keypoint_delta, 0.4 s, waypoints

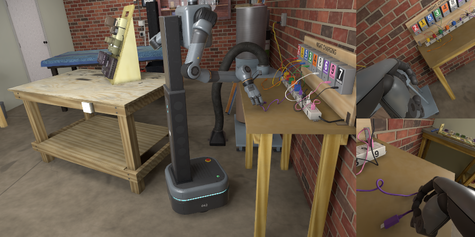R 444 557 1424, 35 94 4, -6 6 -100, 0, tips 17 40 107, 24 49 108, 6 45 63, -14 43 56. L 105 297 2247, 12 99 -12, -98 13 12, 11, tips 17 -27 108, 26 -66 109, 6 -43 75, -13 -40 67. Base. Camera 1438, -3 39 92, 100 8 0

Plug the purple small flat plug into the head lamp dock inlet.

R499513501t503512493i499488491m500500500r500500500 L500500500505499499496500500t500500500i500500500m500500500r500500500 B500500500
